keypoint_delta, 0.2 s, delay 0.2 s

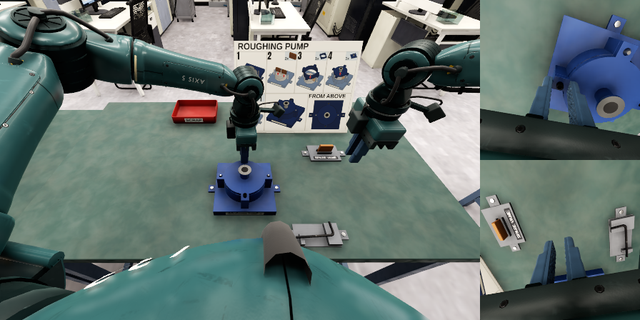R 271 342 318, 0 100 0, 0 0 -100, 14. L 11 410 377, 0 100 -1, 6 -1 -100, 22. Base. Head 10 49. Camera 488, 0 75 66, 100 0 0

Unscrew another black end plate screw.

R500500500 L499500500466500516537499484 B500500500 E500500
